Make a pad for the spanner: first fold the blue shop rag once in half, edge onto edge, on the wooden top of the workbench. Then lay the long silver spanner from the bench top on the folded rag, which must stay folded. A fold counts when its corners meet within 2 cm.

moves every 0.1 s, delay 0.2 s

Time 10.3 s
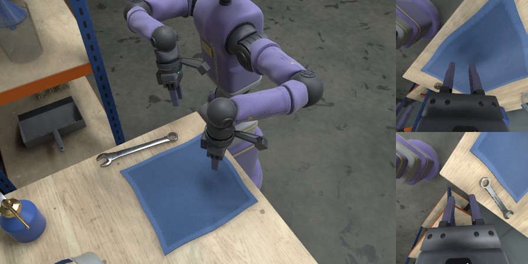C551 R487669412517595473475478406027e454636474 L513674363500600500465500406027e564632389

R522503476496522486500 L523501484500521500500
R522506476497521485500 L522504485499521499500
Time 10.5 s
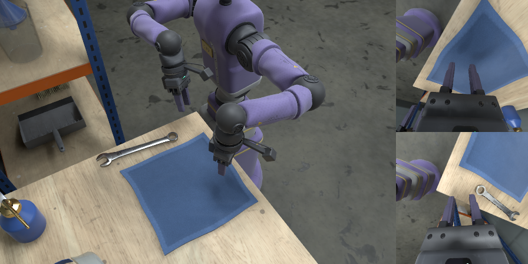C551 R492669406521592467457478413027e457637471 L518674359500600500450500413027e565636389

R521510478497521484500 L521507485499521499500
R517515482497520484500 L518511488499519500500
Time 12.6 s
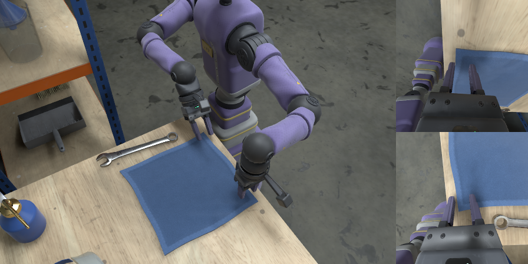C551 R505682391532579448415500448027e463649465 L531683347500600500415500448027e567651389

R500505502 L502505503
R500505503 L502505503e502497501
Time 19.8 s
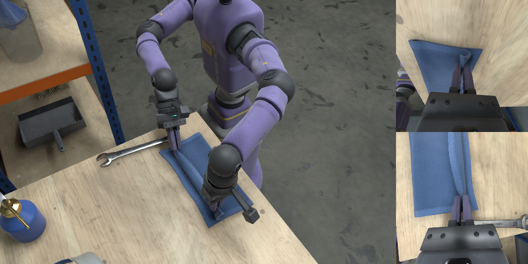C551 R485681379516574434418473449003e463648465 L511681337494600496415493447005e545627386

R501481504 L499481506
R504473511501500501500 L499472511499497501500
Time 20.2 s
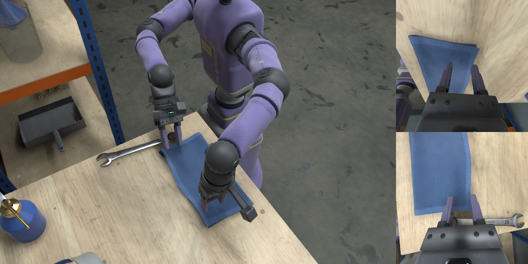C551 R483675378516574434418473449030e463645465 L509675336494600497415493448036e543626386

R503480549517500504500 L472488532501475507500
R501489555518500504500 L468497534501474508500
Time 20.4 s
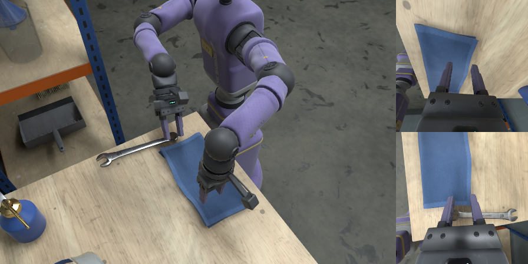C551 R485668383515577438419474448030e461640466 L507669340492600495420491440036e545622388

R499493557519500504500 L466501534502473508500
R499494558519500504500 L465501534503473509500
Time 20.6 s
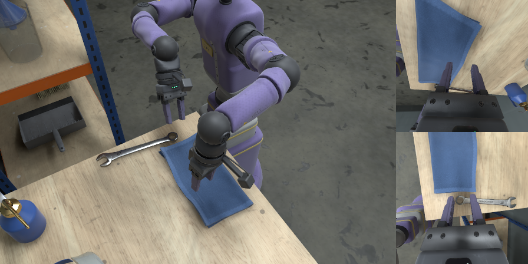C551 R485664393512584448419478445030e459634470 L501666346488599493433487427036e547619389

R500494559519500504500 L465501534503474510500e486487507
R500493558519500505500 L466501534504474510500
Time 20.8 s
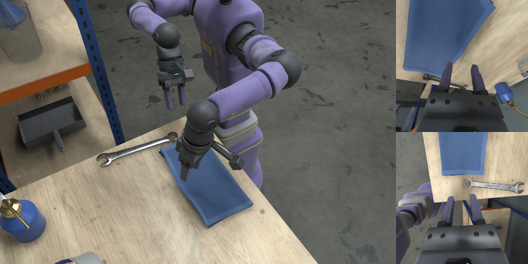C551 R485662405509591460420483443030e456631474 L493666353484598491450484415036e547617391

R500493555518500504500 L466502534505474510500
R500494550517500503500 L466502533505474510500e481496503
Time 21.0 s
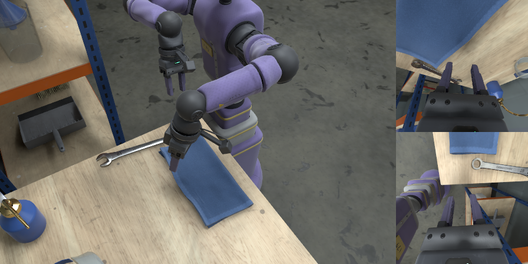C551 R485661418506596472420488441030e454628478 L485666360479597489469483406036e545614392

R500495540514500503500 L465503533506474510500e480503499
R500496528510500502500e499492508 L466505532506475510500e479505499
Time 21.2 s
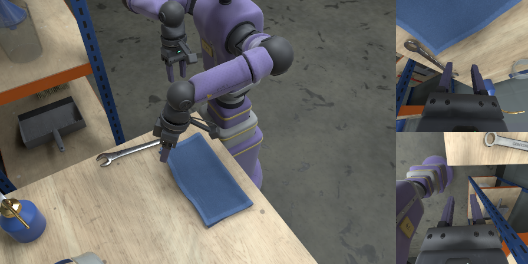C551 R484660427503598482421491440030e452625482 L480667365475596488485484402036e541611395

R500498515e500493505 L470512529506477510500e478506498
R501499506502500500500 L475519525506479510500e479509497
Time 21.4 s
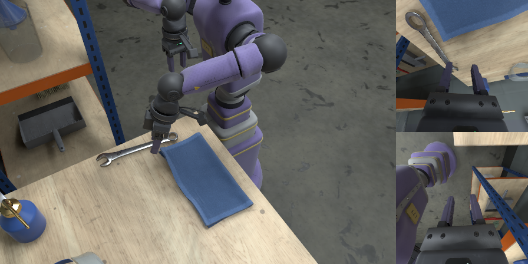C551 R484658438500600495421497439030e452624484 L470667374470594486510488401036e538610395

R501500502 L484522516505486507500e484512495
L493520508e489513494
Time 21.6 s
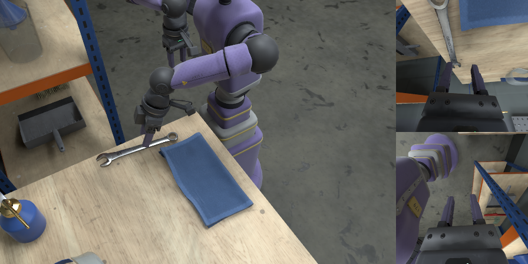C551 R484658442500600499421499439030e452622486 L463670380466593484529494404036e534611395

L499512504501499501500e494510495
L500504503
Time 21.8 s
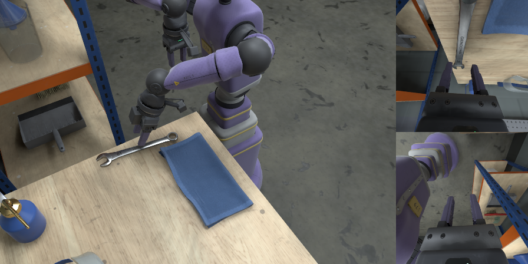C551 R484658442500600500421499439030e452621486 L459675383463591483540499408036e530613394

hold
hold
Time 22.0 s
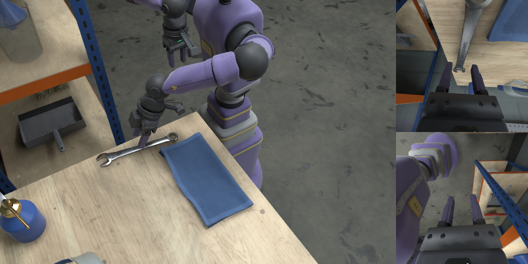C551 R484658442500600500421500439030e452622486 L459678384463591483541500409036e530615393

hold
hold
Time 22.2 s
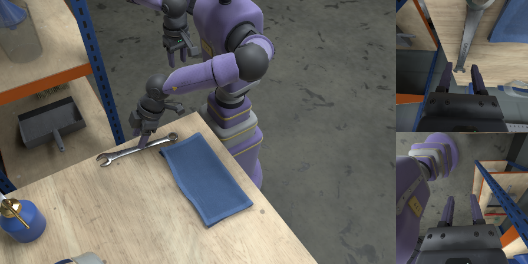C551 R484658442500600500421500439030e452622486 L459678384463591483541500409036e530615393

L501500501
L500500500
hold
L501499501
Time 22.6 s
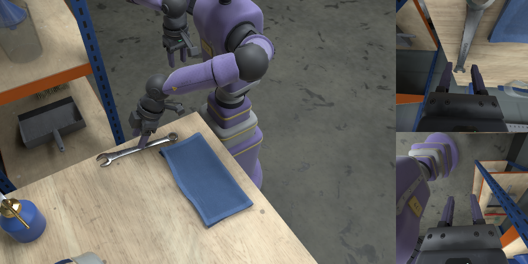C551 R484658442500600500421500439030e452622486 L459678384463591484541500409036e530615393

hold
hold
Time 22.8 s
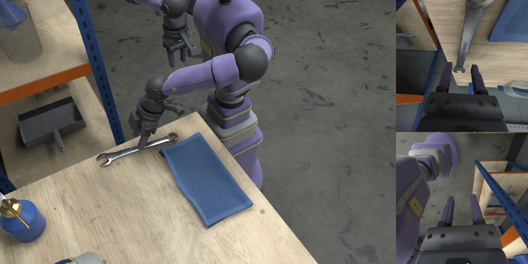C551 R484658442500600500421500439030e452622486 L458678383463591484541500409036e529615393

L501507502e496507497
L501514502e495513494
L500516501e495515493
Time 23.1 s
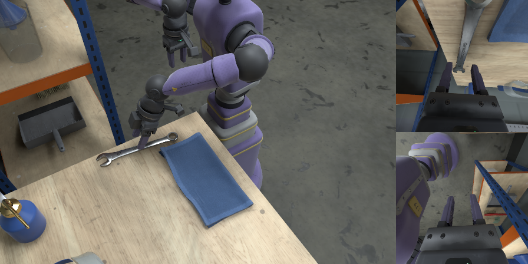C551 R484658442500600500421500439030e452622486 L458678383463591483541500409036e530615393

L501514501e496515493
L501508502e497510496
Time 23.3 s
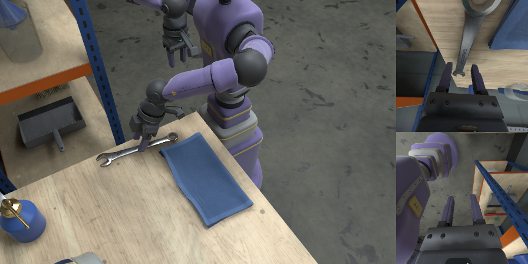C551 R484658442500600500421500439030e452622486 L458682383463591484541500409036e529618392

hold
hold
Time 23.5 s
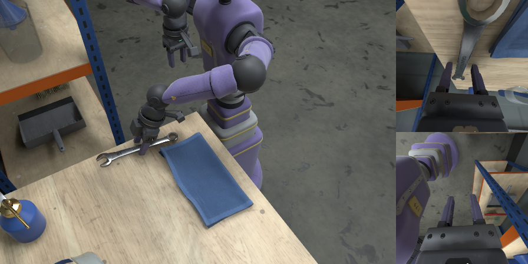C551 R484658442500600500421500439030e452622486 L459685383463591484541500409036e529621390

L501499502499500500464
hold
